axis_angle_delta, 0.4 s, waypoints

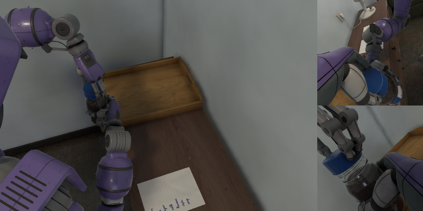R 465 -11 159, 8 94 -34, 100 -8 0, 68, tips 14 7 125, 21 93 127, 3 87 125, -13 89 122. L 467 -16 257, 2 11 -99, 29 95 11, 57, tips 15 -11 124, 24 -84 125, 6 -83 125, -10 -43 56. Camera 36 -485 933, 55 27 -79, 44 -90 0

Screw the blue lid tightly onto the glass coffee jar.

right position: 0.0 -0.1 0.1; rotation: 0.55 -0.83 -0.13 0.1; gripper: 5.3; thumb: 0.2 3.2 -0.5; index: 0.0 -0.7 0.1; middle: 0.1 -1.3 -0.2; ring: 0.0 -0.6 0.0
left position: 0.0 0.1 -1.0; rotation: -0.93 0.35 0.06 5.7; gripper: 4.3; thumb: 0.3 -3.3 -0.7; index: -0.1 1.8 -0.2; middle: 0.0 1.8 -0.4; ring: 0.0 0.0 0.0
